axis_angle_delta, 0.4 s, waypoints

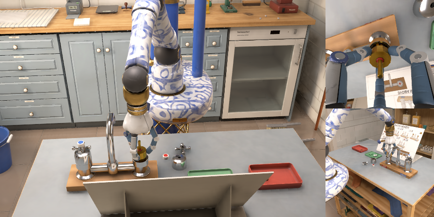R 542 -125 948, 1 0 -100, 74 67 1, 37, tips 0 -26 146, 24 13 146, -23 13 146. Base. Camera 1412 -102 1616, -86 5 -51, 6 100 -1

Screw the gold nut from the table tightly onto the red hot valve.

position: 0.0 0.0 0.0; rotation: 0.00 0.00 -1.00 10.8; gripper: 2.0; thumb: 0.0 0.7 -0.2; index: -1.0 -0.5 -0.4; middle: 0.9 -0.6 -0.3
base: 0.0 0.0 0.0
